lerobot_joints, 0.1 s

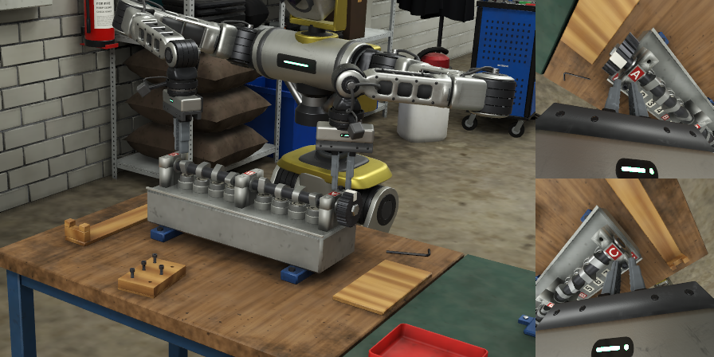R joints 108 32 -104 110 -76 81 -84, 392 -91 180, 0 0 -100, -35 -94 0, 15. L joints 105 79 -98 125 97 -94 83, 337 316 182, 0 0 -100, 60 -80 0, 15. Torso joints 395. Base. Camera 1694 1295 738, -72 -62 -31, -66 75 4
{"right_j1.pos": 108.3, "right_j2.pos": 31.8, "right_j3.pos": -103.5, "right_j4.pos": 109.9, "right_j5.pos": -76.3, "right_j6.pos": 81.5, "right_j7.pos": -84.1, "right_grip.pos": 14, "left_j1.pos": 105.5, "left_j2.pos": 78.9, "left_j3.pos": -97.9, "left_j4.pos": 125.3, "left_j5.pos": 96.6, "left_j6.pos": -94.2, "left_j7.pos": 83.3, "left_grip.pos": 14, "t1.pos": 395.2, "forward.pos": 0.0, "left.pos": 0.0, "turn_left.pos": 0.0}

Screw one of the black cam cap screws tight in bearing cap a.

{"right_j1.pos": 107.2, "right_j2.pos": 31.9, "right_j3.pos": -102.1, "right_j4.pos": 109.9, "right_j5.pos": -77.0, "right_j6.pos": 82.6, "right_j7.pos": -111.7, "right_grip.pos": 14, "left_j1.pos": 104.9, "left_j2.pos": 79.0, "left_j3.pos": -97.1, "left_j4.pos": 125.3, "left_j5.pos": 96.6, "left_j6.pos": -94.4, "left_j7.pos": 111.3, "left_grip.pos": 14, "t1.pos": 394.6, "forward.pos": -0.2, "left.pos": 0.0, "turn_left.pos": 0.0}
